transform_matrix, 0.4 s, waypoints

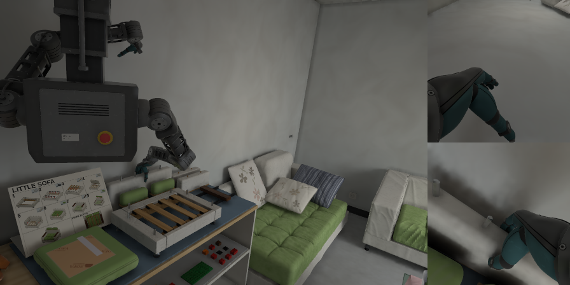R 619 -233 172, -1 0 -100, 82 57 0, 53, tips 15 14 124, 21 81 126, 4 82 125, -13 82 122. L 530 -138 911, 67 51 -54, -71 65 -27, 96, tips 15 12 123, 21 -106 124, 4 -106 125, -13 -107 122. Base. Camera -1055 -117 864, 92 -31 -25, -30 -95 9
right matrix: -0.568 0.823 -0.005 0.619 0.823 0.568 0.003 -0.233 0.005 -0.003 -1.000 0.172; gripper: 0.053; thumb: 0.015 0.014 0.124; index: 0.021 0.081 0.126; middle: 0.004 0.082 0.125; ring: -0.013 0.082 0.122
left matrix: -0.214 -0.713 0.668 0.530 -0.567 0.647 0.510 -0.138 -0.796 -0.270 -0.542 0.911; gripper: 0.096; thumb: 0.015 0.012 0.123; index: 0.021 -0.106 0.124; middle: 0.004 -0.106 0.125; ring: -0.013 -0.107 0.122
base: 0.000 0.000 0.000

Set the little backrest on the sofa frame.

right matrix: -0.570 0.822 -0.006 0.619 0.822 0.570 0.003 -0.234 0.005 -0.003 -1.000 0.175; gripper: 0.037; thumb: 0.016 0.032 0.122; index: 0.021 0.069 0.124; middle: 0.004 0.074 0.124; ring: -0.012 0.077 0.122
left matrix: -0.214 -0.713 0.668 0.529 -0.567 0.647 0.509 -0.138 -0.795 -0.270 -0.543 0.912
